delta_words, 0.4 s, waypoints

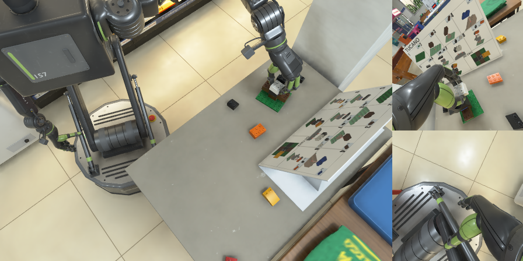R -597 1244 491, 75 63 21, -51 74 -44, 96, tips 15 -12 123, 21 106 124, 4 106 125, -13 107 122, -28 104 102. L 244 736 474, 0 100 -1, -76 1 65, 26, tips 15 -25 124, 24 -65 126, 6 -66 125, -10 -42 56, -22 -42 51. Base. Camera 1624, -1 92 40, 100 2 0

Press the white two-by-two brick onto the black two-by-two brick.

R left 1 down 1 near 1 tipaway 0t500500500i500500500r500500500 L right 17 down 14 away 36 ccw 7 close 14t503477493i498512496m500508497r500500500l501500500 B500500500
